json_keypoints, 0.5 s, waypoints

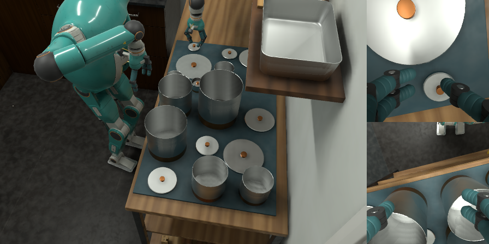R 353 -258 1115, 0 0 -100, 0 100 0, 82, tips 0 -50 146, 12 49 147, -12 49 147. L 403 255 935, 0 0 -100, -100 9 0, 30, tips 0 24 145, 12 -22 147, -12 -23 147. Base. Camera 844 -1069 2051, -22 57 -79, 93 36 0
{"right": {"points": [352.5, -257.3, 1235.0, 352.8, -308.8, 1115.1, 352.9, -206.5, 1114.8], "thumb": [0.0, -50.3, 145.5], "index": [11.5, 49.1, 146.8], "middle": [-11.5, 49.1, 146.8]}, "left": {"points": [403.2, 255.2, 1054.9, 378.3, 257.1, 935.0, 427.8, 252.4, 934.9], "thumb": [0.0, 24.0, 145.3], "index": [11.5, -22.5, 147.0], "middle": [-11.5, -23.1, 146.9]}, "base": [0.0, 0.0, 0.000]}

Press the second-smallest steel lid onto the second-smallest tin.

{"right": {"points": [353.4, -258.1, 1235.3, 353.2, -309.4, 1115.3, 353.3, -206.7, 1115.3], "thumb": [0.0, -50.9, 145.6], "index": [11.5, 50.2, 146.9], "middle": [-11.5, 50.2, 146.9]}, "left": {"points": [385.6, 301.0, 1036.0, 359.8, 304.5, 916.2, 409.2, 298.3, 915.8], "thumb": [0.0, 23.8, 145.2], "index": [11.5, -22.0, 146.9], "middle": [-11.5, -23.2, 146.8]}, "base": [0.0, -0.2, 0.000]}
